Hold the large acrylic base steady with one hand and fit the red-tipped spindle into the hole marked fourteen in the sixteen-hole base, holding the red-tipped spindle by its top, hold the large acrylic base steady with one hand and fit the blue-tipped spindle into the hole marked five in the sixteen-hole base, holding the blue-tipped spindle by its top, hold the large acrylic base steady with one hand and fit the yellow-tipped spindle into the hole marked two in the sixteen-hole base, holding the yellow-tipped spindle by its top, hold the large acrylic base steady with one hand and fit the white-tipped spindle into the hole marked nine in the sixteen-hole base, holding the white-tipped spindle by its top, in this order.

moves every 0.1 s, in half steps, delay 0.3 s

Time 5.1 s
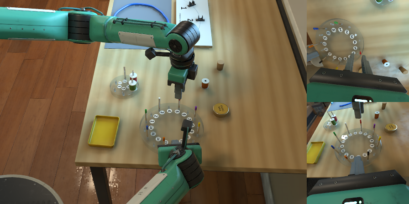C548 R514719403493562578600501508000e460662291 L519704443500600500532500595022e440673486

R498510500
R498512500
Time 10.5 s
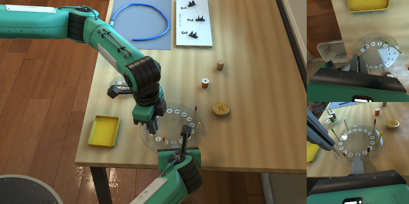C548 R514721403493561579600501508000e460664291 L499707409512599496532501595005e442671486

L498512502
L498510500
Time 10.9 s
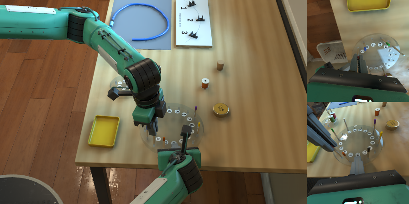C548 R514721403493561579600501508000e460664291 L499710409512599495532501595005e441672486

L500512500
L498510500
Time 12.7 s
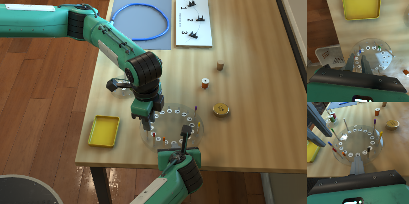C548 R514721403493561579600501508000e460664291 L495706415501600500532500595022e441670487

hold
hold
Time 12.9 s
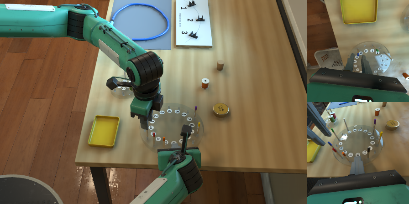C548 R514721403493561579600501508000e460664291 L494707415499600501532500595022e441671488

hold
hold
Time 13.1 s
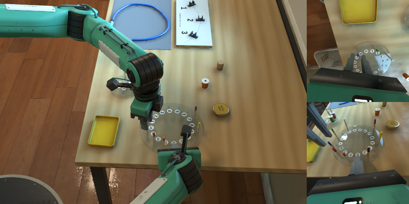C548 R514721403493561579600501508000e460664291 L494708415499600501532500595022e441671488

L500500500
hold
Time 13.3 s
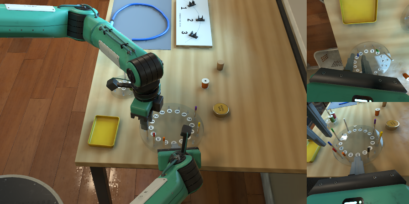C548 R514721403493561579600501508000e460664291 L494708415499600501532500595022e441671488

L500500500
hold
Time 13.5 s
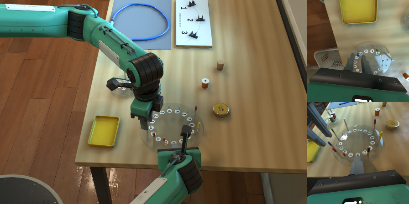C548 R514721403493561579600501508000e460664291 L494708415499600501532500595022e441671487

hold
hold
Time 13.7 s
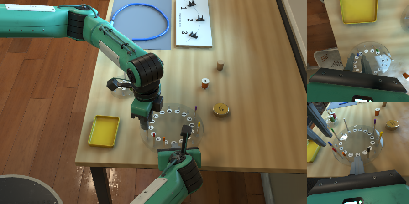C548 R514721403493561579600501508000e460664291 L494708415499600501532500595022e441671487

hold
hold
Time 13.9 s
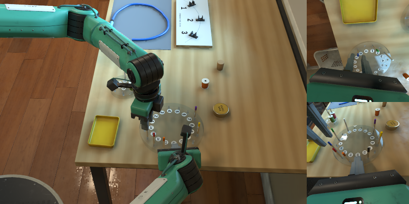C548 R514721403493561579600501508000e460664291 L494708415499600501532500595022e441671487

hold
L500510500
L500520502
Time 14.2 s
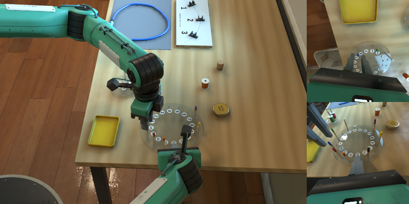C548 R514721403493561579600501508000e460664291 L494708415499600501532500595022e441671487

L498520502
L500516502
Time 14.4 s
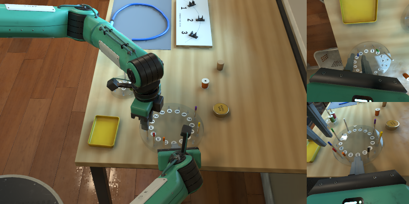C548 R514721403493561579600501508000e460664291 L495709415499600501532500595022e441671487

L500510500
hold
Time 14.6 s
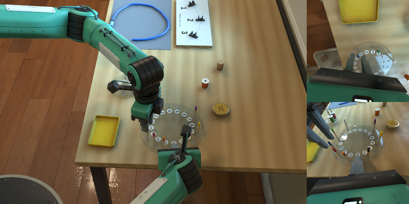C548 R514721403493561579600501508000e460664291 L494711415499600501532500595022e440672487

L498502500
L498500500500500500478
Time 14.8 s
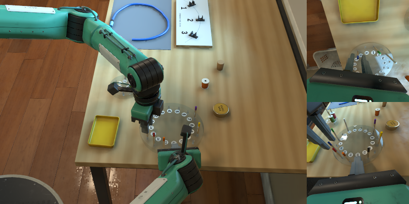C548 R514721403493561579600501508000e460664291 L495712415499600501532500595022e440673487

hold
hold
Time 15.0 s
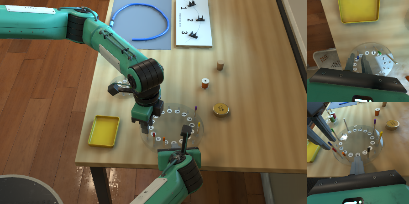C548 R514721403493561579600501508000e460664291 L494713415499600501532500595022e440673487

hold
L500500502
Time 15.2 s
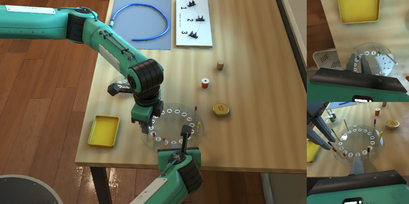C548 R514721403493561579600501508000e460664291 L494712415499600501532500595005e440673487

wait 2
L500488500
L500476500
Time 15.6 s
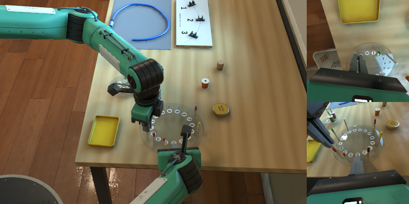C548 R514721403493561579600501508000e460664291 L494713415499600501532500595005e440673487

L500468500e506482501
L501466504e507476504
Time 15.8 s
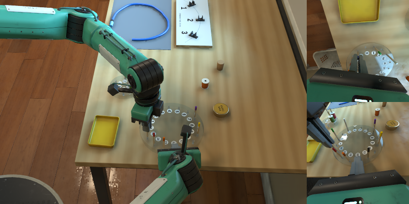C548 R514721403493561579600501508000e460664291 L494712415499600501532500595005e440673487

L516472522e505480505
L534484542
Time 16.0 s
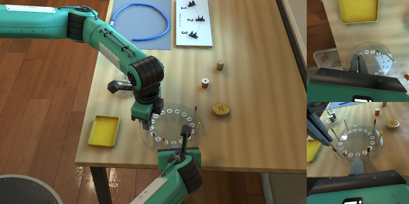C548 R514721403493561579600501508000e460664291 L495709415499600501532500595005e441671487

L552494563
L563498577
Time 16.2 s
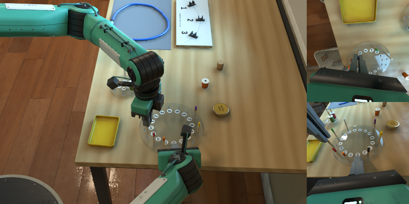C548 R514721403493561579600501508000e460664291 L496705417499600501532499595005e441669488

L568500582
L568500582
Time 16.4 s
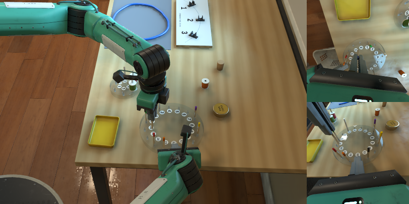C548 R514721403493561579600501508000e460664291 L501705424499600501532500595005e441667490

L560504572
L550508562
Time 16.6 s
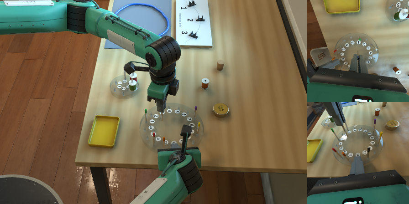C548 R514721403493561579600501508000e460664291 L509705433499600500532500595005e440665492

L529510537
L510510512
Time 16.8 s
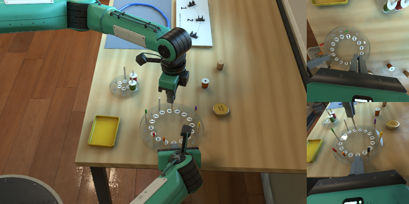C548 R514721403493561579600501508000e460664291 L515705441499600500532501595005e441664492

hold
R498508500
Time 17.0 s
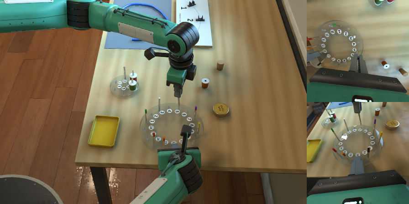C548 R514721403493561579600501508000e460664291 L519706446499600500532500595005e441663492

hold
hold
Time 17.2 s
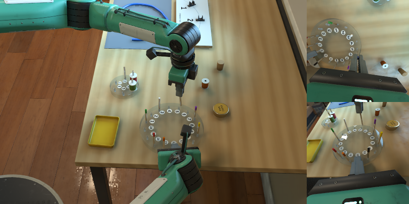C548 R514721403493561579600501508000e460664291 L519707446499600500532500595005e441664492

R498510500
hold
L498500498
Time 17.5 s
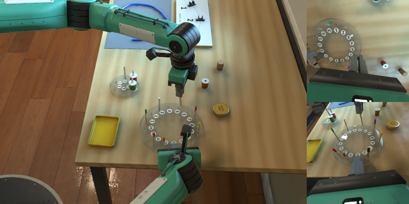C548 R514721403493561579600501508000e460664291 L519707446499600500532500595005e441664492

L498500498
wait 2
L500498500503500507500
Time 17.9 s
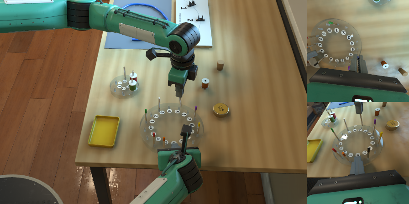C548 R514721403493561579600501508000e460664291 L519707445499600500532500595005e441664492

L498498500503500513500
L498496498503500515500
L498496500504500511500
